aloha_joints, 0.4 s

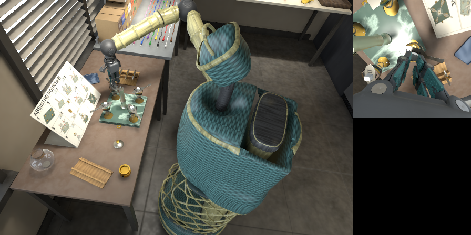R joints 119 45 56 108 106 73 -7, 721 -214 929, 1 0 -100, 88 -48 1, 16. Torso joints 570. Base. Camera 34 593 1869, 19 -59 -78, -92 -39 7
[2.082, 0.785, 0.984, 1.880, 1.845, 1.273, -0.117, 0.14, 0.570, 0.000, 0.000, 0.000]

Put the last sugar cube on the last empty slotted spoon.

[2.072, 0.784, 0.980, 1.880, 1.840, 1.263, -0.116, 0.11, 0.570, 0.000, 0.000, 0.000]
